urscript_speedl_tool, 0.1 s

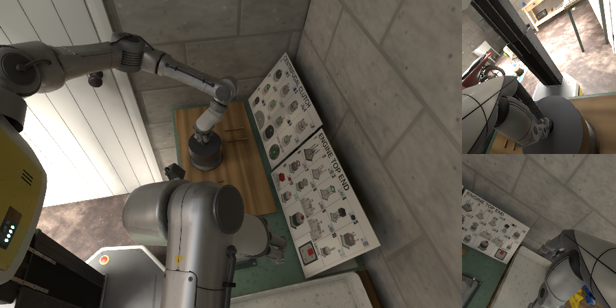R 31 539 168, 0 100 0, 100 0 7, 104, tips 9 -10 133, 25 112 135, 7 113 135, -11 113 131. L -82 901 705, 1 100 -1, 72 0 69, 3, tips 16 -38 134, 17 -65 135, 7 -49 68, -11 -46 60. Base. Camera 1041, 2 82 57, 100 -2 0

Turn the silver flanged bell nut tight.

speedl(in_tool([0.000, 0.000, 0.000, 0.00, 0.00, 0.00]), a=5) # right
rq_move(0) # right
set_thumb([0.000, 0.000, 0.000]) # right
set_index([0.000, 0.000, 0.000]) # right
set_middle([0.000, 0.000, 0.000]) # right
set_ring([0.000, 0.000, 0.000]) # right
speedl(in_tool([0.000, -0.006, -0.001, 0.01, 0.00, 0.42]), a=5) # left
rq_move(255) # left
set_thumb([0.000, 0.000, 0.000]) # left
set_index([0.000, 0.000, 0.000]) # left
set_middle([0.000, 0.000, 0.000]) # left
set_ring([0.000, 0.000, 0.000]) # left
set_base([0.000, 0.000, 0.00])
